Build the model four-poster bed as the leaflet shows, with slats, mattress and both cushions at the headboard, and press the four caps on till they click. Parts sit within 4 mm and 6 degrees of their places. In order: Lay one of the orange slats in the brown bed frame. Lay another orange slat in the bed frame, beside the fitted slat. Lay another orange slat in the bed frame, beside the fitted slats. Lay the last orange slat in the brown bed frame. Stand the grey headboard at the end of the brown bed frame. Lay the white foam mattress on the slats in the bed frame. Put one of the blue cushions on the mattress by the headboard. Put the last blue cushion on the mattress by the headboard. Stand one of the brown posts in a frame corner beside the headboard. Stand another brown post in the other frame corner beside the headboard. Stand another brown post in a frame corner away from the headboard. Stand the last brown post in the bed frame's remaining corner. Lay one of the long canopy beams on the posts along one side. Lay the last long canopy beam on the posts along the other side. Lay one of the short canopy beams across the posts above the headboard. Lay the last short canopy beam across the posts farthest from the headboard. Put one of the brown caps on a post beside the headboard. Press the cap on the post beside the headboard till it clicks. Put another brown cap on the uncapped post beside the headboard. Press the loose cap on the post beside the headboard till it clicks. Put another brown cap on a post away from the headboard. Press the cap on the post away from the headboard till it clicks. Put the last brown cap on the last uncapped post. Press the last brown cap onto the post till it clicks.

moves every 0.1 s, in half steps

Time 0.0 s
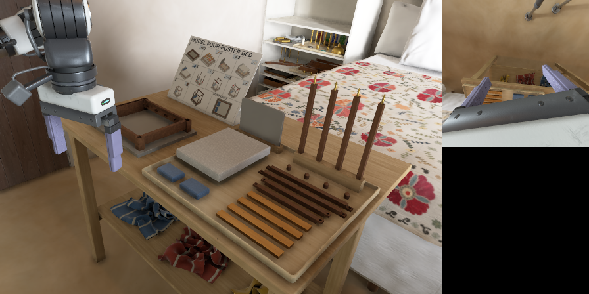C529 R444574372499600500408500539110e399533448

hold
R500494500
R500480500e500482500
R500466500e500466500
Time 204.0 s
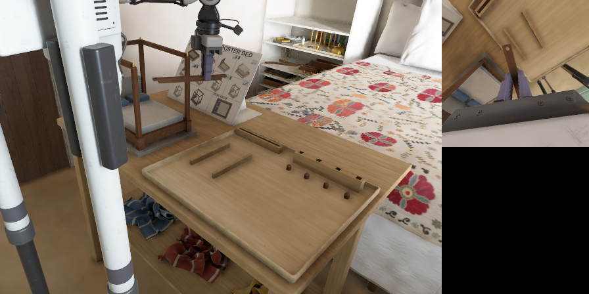C529 R488572491498600498540499408013e401519482

R424430580500466502500
R424432578500466502500
R422438578500464502500
R422456578500464502500
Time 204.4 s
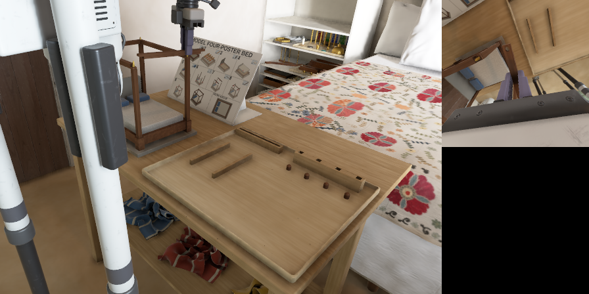C529 R472559507498600497562499422013e392514474

R428478576502466502500
R449506553502476502500
R475522527500488502500
R492524508
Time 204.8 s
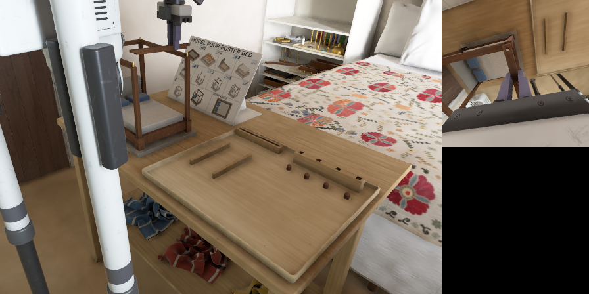C529 R463559516498600497573499431013e388515472

R500516502
R500508500
hold
hold
R500510498504500498500
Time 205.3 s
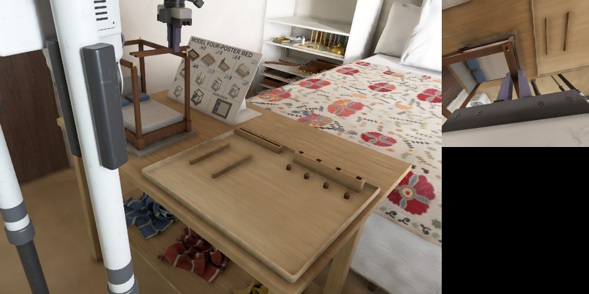C529 R463561517497600497573500431013e388515472

R500518498506500494500
R500522500
R498518500
R500512500
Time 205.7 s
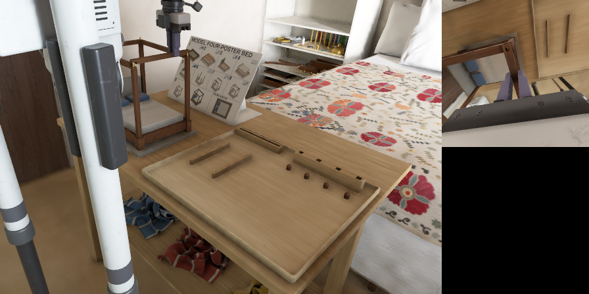C529 R463565517500600499573499431013e385518471

hold
hold
hold
R500510500
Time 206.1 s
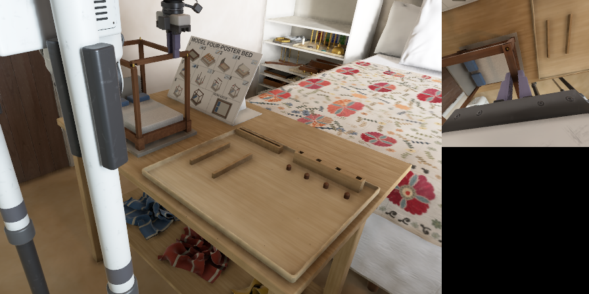C529 R463566517500600499573499431013e385518471

R502520498
R502516498
R500506500
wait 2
R500502500500500500515
